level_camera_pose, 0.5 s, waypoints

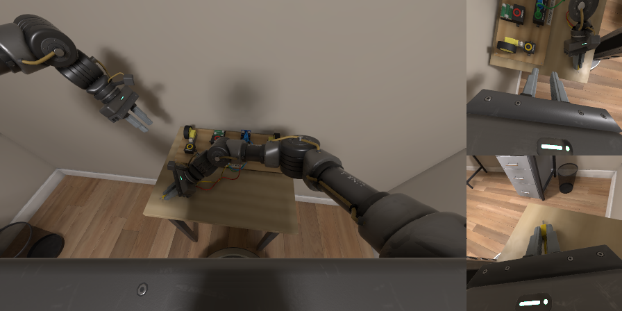R -251 607 254, -76 57 -32, -39 0 92, 11. L -300 408 425, 46 89 -5, -12 0 -99, 25. Base. Head 0 54. Camera 1422, 0 81 59, 100 0 0
R437652314424557468461500592011 L425602356546589495488500401025 B500500500 E500500

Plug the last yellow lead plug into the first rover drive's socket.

R439644317426560470472514595000
